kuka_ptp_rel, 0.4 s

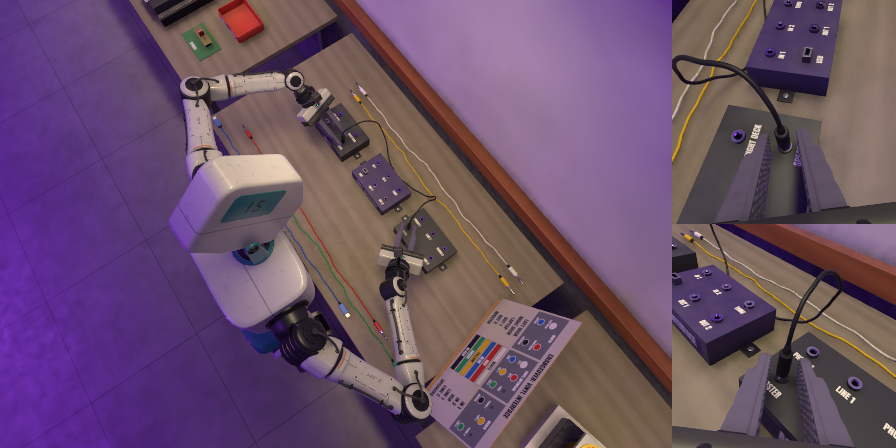R joints 49 58 -81 123 12 -31 54, 488 -86 70, 65 57 -50, 66 -75 0, 28. L joints 67 75 -83 91 126 -54 -71, 484 309 71, 23 -64 -74, -93 -36 2, 27. Torso joints 404. Base. Camera 139 -371 1459, 11 29 -95, 84 -53 -6

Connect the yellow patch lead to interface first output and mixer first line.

R: PTP_REL {A1 15.61, A2 7.37, A3 -5.70, A4 5.83, A5 22.22, A6 -3.62, A7 -13.99}
L: PTP_REL {A1 6.31, A2 1.47, A3 3.30, A4 0.16, A5 -5.31, A6 -10.06, A7 5.70}
